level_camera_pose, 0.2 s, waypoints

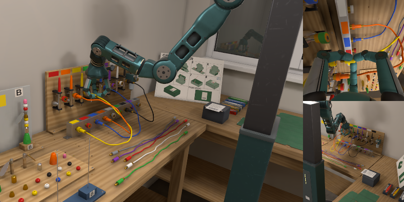R -200 399 1144, 2 100 -1, 39 -2 -92, 8, tips 0 -11 135, 8 5 136, -15 9 137. Base. Camera 1403, 3 32 95, 99 -10 0
R450600536502600499539498408008t500500500i500500500m500500500 B500500500

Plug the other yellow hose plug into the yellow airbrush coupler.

R448600537502600499540498408000t500506495i490495491m517491489
